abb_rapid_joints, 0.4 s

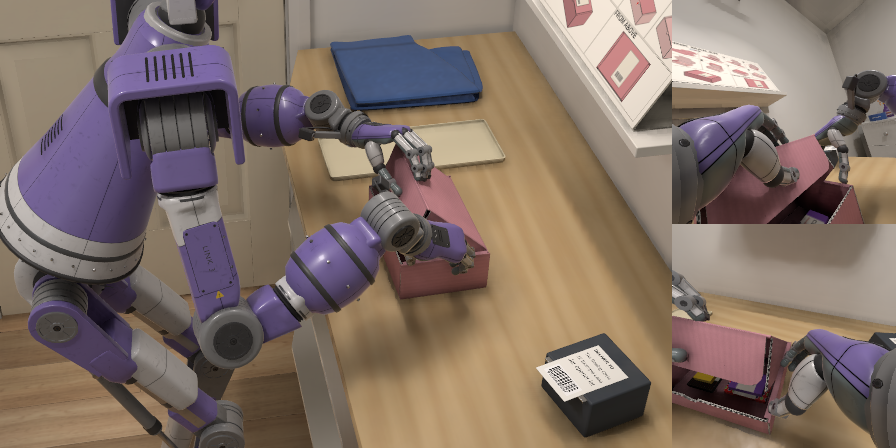R joints 29 21 -7 120 34 -75 30, 463 -121 840, -2 47 -88, 100 -1 -3, 55, tips 14 12 125, 21 81 125, 4 83 125, -12 83 122. L joints 24 25 -20 116 87 -29 -40, 444 -2 913, 30 -77 -57, -58 33 -74, 37, tips 18 -22 125, 21 -76 125, 4 -73 125, -13 -70 122. Torso joints 425. Base. Camera 56 -1505 2023, 14 78 -61, 99 -17 0
T_ROB_R: MoveAbsJ [28.9,20.7,-7.3,120.3,33.7,-75.4,30.5], vmax, fine, tool0;
T_ROB_R: g_MoveTo 55.1;
T_ROB_R: Set_thumb [13.8,12.0,124.8];
T_ROB_R: Set_index [21.0,81.5,125.3];
T_ROB_R: Set_middle [3.8,82.8,125.1];
T_ROB_R: Set_ring [-12.5,82.8,121.9];
T_ROB_L: MoveAbsJ [24.1,25.4,-20.1,116.1,86.9,-28.7,-40.0], vmax, fine, tool0;
T_ROB_L: g_MoveTo 37.3;
T_ROB_L: Set_thumb [17.7,-22.1,124.5];
T_ROB_L: Set_index [21.3,-76.0,125.4];
T_ROB_L: Set_middle [3.8,-72.7,125.2];
T_ROB_L: Set_ring [-12.5,-70.5,121.5];
Set_torso [424.7];
Set_base [0.0,0.0,0.0];

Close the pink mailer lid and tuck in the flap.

T_ROB_R: MoveAbsJ [28.0,20.2,-7.8,119.6,32.6,-73.6,29.8], vmax, fine, tool0;
T_ROB_R: g_MoveTo 53.7;
T_ROB_R: Set_thumb [9.0,14.1,124.8];
T_ROB_R: Set_index [21.0,82.0,125.5];
T_ROB_R: Set_middle [3.8,82.2,125.1];
T_ROB_R: Set_ring [-12.5,82.7,121.9];
T_ROB_L: MoveAbsJ [22.4,23.1,-18.9,111.9,98.8,-31.5,-59.1], vmax, fine, tool0;
T_ROB_L: g_MoveTo 18.5;
T_ROB_L: Set_thumb [15.9,-28.5,123.2];
T_ROB_L: Set_index [21.2,-69.3,125.3];
T_ROB_L: Set_middle [3.8,-70.7,124.2];
T_ROB_L: Set_ring [-12.5,-68.5,121.5];
